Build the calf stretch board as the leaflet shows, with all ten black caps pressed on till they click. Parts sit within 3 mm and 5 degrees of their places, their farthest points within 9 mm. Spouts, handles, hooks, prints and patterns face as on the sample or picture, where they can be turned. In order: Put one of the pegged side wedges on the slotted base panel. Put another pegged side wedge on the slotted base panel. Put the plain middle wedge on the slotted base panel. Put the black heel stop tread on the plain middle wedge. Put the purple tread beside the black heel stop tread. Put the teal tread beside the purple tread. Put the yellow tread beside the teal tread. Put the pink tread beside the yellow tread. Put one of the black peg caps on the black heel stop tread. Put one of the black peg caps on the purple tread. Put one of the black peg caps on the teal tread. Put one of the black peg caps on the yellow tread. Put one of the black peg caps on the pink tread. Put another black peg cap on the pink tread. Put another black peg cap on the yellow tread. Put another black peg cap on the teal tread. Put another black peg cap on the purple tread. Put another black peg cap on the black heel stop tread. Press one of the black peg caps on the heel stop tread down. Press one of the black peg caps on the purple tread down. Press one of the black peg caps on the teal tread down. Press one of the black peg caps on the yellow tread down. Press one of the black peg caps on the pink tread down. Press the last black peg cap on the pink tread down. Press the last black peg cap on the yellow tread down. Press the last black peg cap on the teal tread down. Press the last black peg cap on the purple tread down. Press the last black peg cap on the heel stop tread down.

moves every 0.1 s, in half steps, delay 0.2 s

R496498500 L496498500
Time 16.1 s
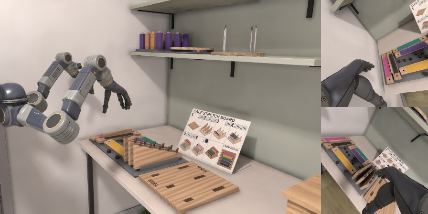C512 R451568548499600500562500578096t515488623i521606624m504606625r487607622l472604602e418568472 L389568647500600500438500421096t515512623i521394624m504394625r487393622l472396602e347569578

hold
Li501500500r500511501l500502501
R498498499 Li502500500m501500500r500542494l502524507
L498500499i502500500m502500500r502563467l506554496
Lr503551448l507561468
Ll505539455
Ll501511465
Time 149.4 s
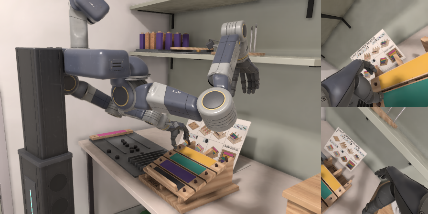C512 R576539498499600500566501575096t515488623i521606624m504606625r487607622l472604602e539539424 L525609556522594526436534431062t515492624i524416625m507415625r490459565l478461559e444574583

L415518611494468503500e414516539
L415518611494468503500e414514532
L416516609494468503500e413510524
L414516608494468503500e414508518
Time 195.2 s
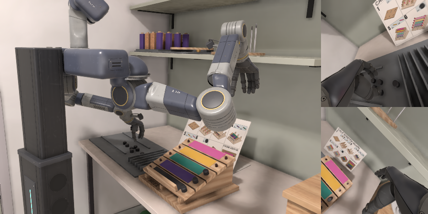C512 R576539498499600500566500575096t515488623i521606624m504606625r487607622l472604602e539539424 L470626618501600508450508414033t515477624i523429626m506429625r490460566l478461560e379566603

L433524607494478499500e471492491
L434528601494478499500e480494494
L440530588496480500500e491500495
L460532560497488501500e501506498
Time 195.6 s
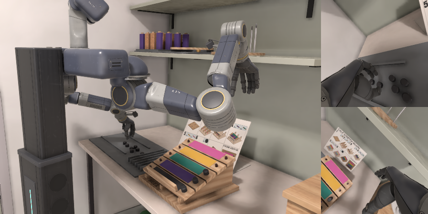C512 R576539498499600500566500575096t515488623i521606624m504606625r487607622l472604602e539539424 L455632641500600502465502406033t515477624i523429626m506429625r490460566l478461560e370563601

L477532531498494499500e505512498
L492520511
L496506503
hold
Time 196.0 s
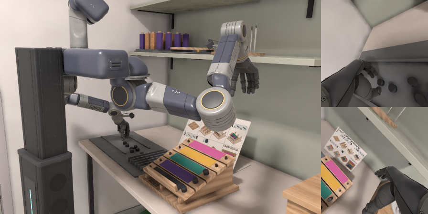C512 R576539498499600500566501575096t515488623i521606624m504606625r487607622l472604602e539539424 L447639653500600500473500404033t515477624i523429626m506429625r490460566l478461560e369564600

hold
L500518496502498501500
L502534496
L502532496
L501518498
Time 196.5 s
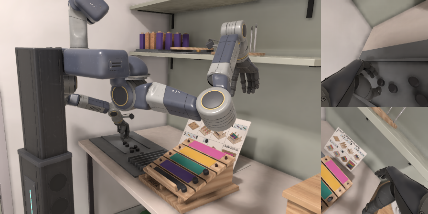C512 R576539498499600500566500575096t515488623i521606624m504606625r487607622l472604602e539539424 L447640653500600500473500404033t515477624i523429626m506429625r490460566l478461560e369566599

hold
L498500499500500500500
hold
hold
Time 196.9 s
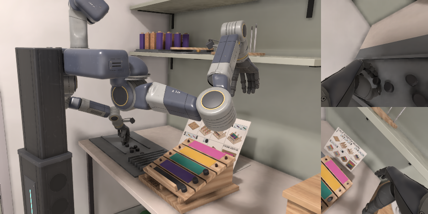C512 R576539498499600500566501575096t515488623i521606624m504606625r487607622l472604602e539539424 L448645653500600501474501404033t515477624i523429626m506429625r490460566l478461560e371569599

Lt500496500i500505500m500504500
L498496499t500490500i500506500m500510500
L498498499t500496500i500506500m500505500
Lt500496500i500506500m500505500
L498498499t500498499i500502499m500502499
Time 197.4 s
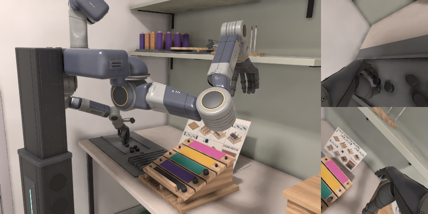C512 R576539498499600500566501575096t515488623i521606624m504606625r487607622l472604602e539539424 L448645653500600501474500404021t515471624i523434626m506436625r490460566l478461560e371568599

L498492499t501489497i500505498m500506498r500500498l501500498
L498472499t502482494i499507497m500508496r500500497l501500497e496480507
L504448493500502500500t502482495i499508498
L522432466502506501500t501483495i498509498m499509497r500500497l501500497
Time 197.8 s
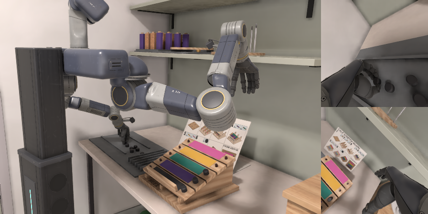C512 R576539498499600500566500575096t515488623i521606624m504606625r487607622l472604602e539539424 L448645653500600501474500404018t515470624i524437625m506437625r490460566l479461560e371568599

L544428437504512500500t501483495r500500497e502474513
L562438415506518501500t501482494i498510497l500500498e517482516
L572452402506522501500m500509496r500500497l500500498e532492517
L577462396506522501500l500500498e545500517
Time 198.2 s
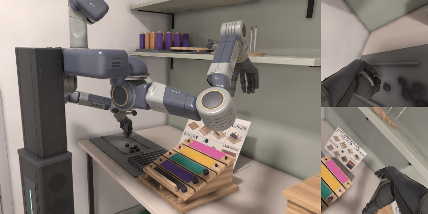C512 R576539498499600500566500575096t515488623i521606624m504606625r487607622l472604602e539539424 L454630644500600503468503405016t515469624i523437626m506438625r490460561l479461556e369562601

L577470396507522499500t502483494r500499497l500499498e559504517
L578476394505522498500t501484495i499508497m500508497l500499498e569508516
L578478394505524498500t501485495e577510513
L578478394507524499500m500507497r500499499l500499498e587510510
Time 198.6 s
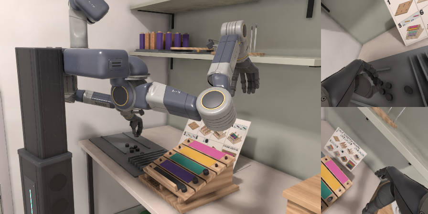C512 R576539498499600500566501575096t515488623i521606624m504606625r487607622l472604602e539539424 L472622622501600509452508412016t515469624i523438625m506438625r490460558l479460553e379562604

L576480393507522499500e597508505
L575480395506522497500e598508497
L575482395506522497500r499499499l500499500e602506490
L575482395506522497500e607504481
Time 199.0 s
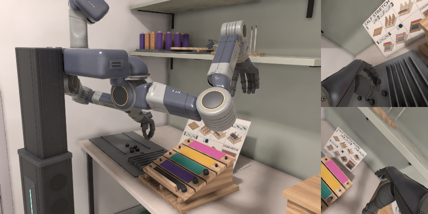C512 R576539498499600500566501575096t515488623i521606624m504606625r487607622l472604602e539539424 L489618599503599513438512422016t515469624i524438625m506438625r490459557l478459551e397564607

L577480396506522497500e609500473
L577480396506524497500e604498466
L575480395506524497500e601494458
L575480395505522496500e598490450
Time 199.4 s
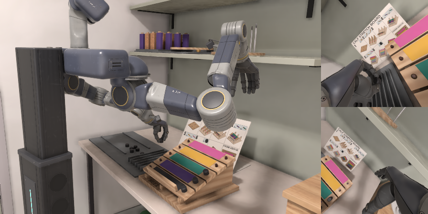C512 R576539498499600500566501575096t515488623i521606624m504606625r487607622l472604602e539539424 L507613576508598517426517435016t515469624i524438625m506438625r490458556l478458551e420564603

L575480395505522496500e593490443
L575480395505524494500e585488436
L575482395505524494500e579486431
L575482395505522494500e573488425
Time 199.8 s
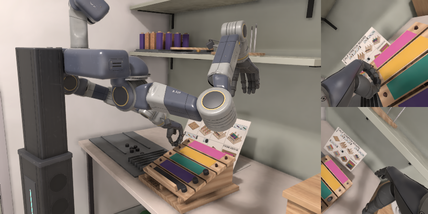C512 R576539498499600500566501575096t515488623i521606624m504606625r487607622l472604602e539539424 L524610553513597520417522449016t515469624i524438625m506438625r490458556l478458551e442562592

L575484395505522494500e566488422
L578488399504522493500e558486420
L579492401504522493500e551484416
L578500408504522493500e543488414
